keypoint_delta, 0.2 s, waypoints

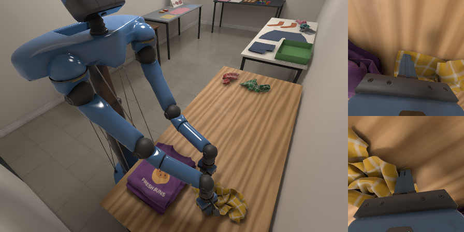R 138 982 328, 11 98 -18, -85 0 -53, 2. L 146 979 521, -4 100 -5, 72 0 -69, 0. Base. Camera 1798, -3 68 73, 100 4 0

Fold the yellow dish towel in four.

R500503500496501498504501503 L504495498515501484481500517 B500500500
